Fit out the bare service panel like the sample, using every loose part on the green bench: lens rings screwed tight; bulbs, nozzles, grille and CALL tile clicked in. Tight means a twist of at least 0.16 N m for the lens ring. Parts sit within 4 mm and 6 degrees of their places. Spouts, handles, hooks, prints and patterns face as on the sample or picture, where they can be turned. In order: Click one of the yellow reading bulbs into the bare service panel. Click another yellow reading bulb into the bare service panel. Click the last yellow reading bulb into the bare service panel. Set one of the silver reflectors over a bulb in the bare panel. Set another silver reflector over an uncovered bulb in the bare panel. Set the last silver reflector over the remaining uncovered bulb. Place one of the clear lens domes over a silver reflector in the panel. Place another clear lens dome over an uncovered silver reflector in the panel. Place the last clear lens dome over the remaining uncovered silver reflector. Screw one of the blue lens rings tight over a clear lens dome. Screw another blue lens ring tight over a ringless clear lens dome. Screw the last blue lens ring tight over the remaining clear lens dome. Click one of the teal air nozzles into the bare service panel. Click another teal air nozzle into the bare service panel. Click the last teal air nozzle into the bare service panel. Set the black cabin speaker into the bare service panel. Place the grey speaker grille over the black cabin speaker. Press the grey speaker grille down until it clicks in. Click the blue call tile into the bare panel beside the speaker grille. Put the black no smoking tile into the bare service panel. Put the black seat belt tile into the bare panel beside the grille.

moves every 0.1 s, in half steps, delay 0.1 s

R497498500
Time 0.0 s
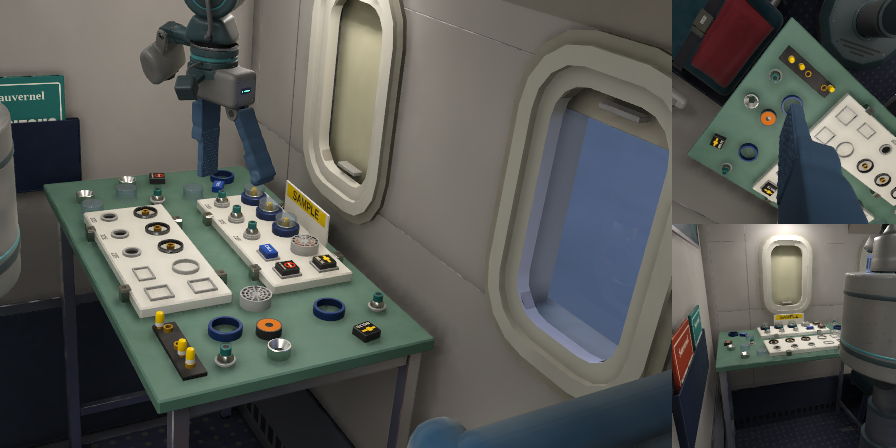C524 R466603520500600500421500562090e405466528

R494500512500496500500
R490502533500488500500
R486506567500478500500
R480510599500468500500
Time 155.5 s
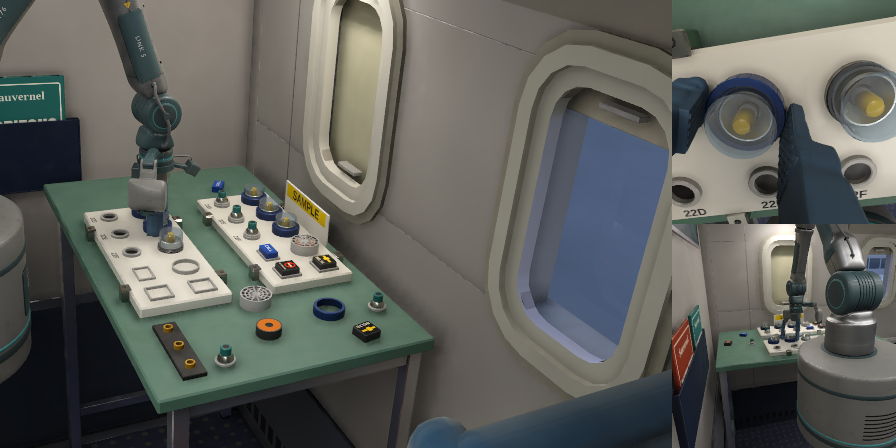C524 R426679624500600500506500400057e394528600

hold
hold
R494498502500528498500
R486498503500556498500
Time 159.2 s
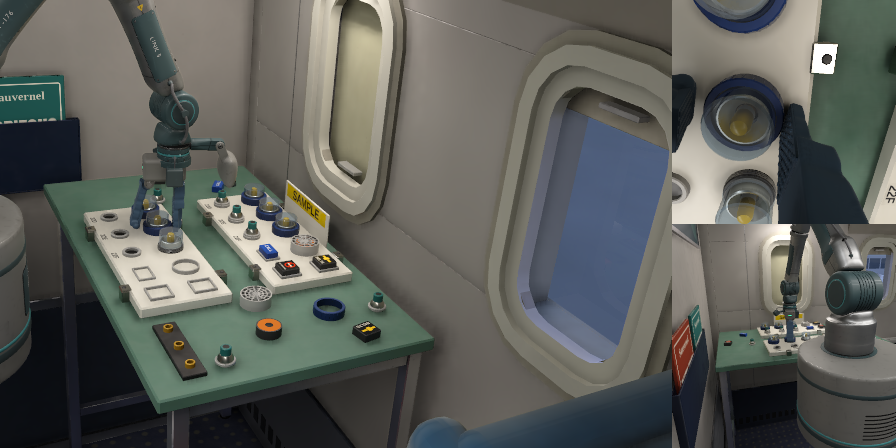C524 R433679633500600500597500524065e396532605

hold
R499496498
R500496498
R502496499
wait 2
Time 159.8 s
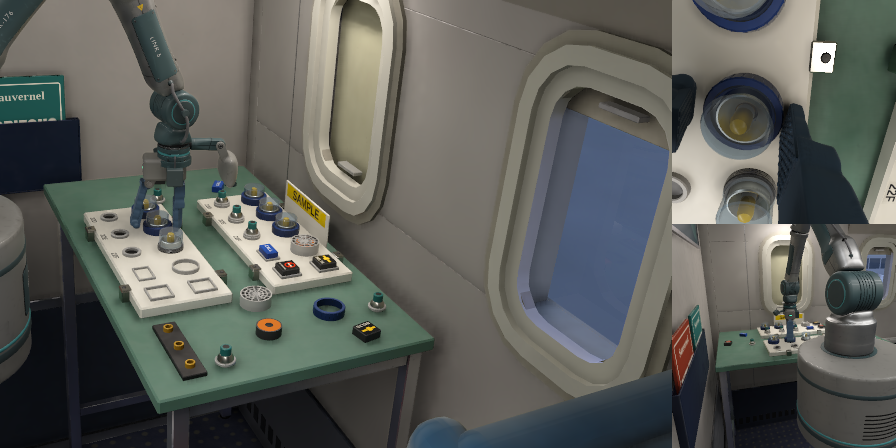C524 R433679633500600500597500524065e396532604

hold
R498476500
R501454496500498500504
R518430486500486500500
R541428469500472500500
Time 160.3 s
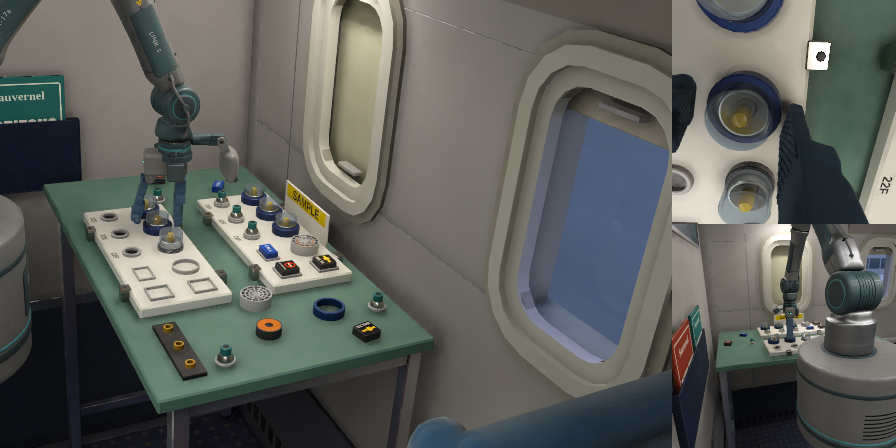C524 R433673633500600500597500525069e392527601

R570446451500454500500
R590476436500440500500
R600500429500432500500
R601508428500430500500
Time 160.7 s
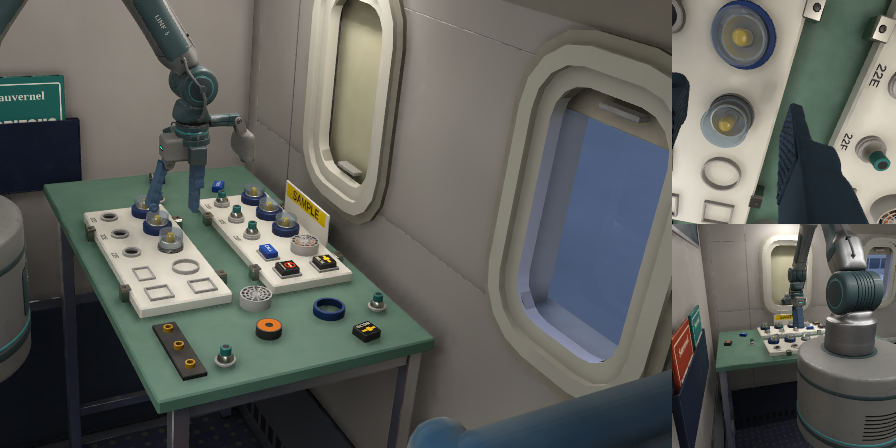C524 R448665623500600500583500556069e397527592

R601510429500430500500
R601512429499432499500
R602512429499432498500
R601512428501430497500
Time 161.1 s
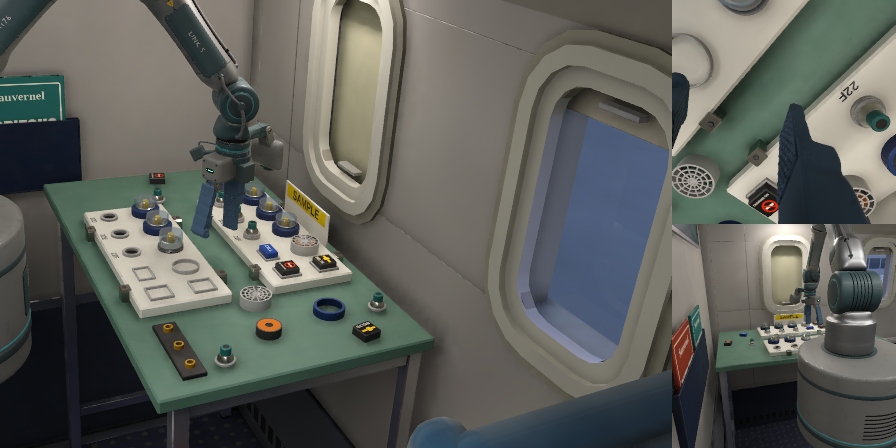C524 R469667609499600500548500588069e409534586

R601510429501430497500
R601510429499432498500
R600510430500432498500
R599514430500432498500
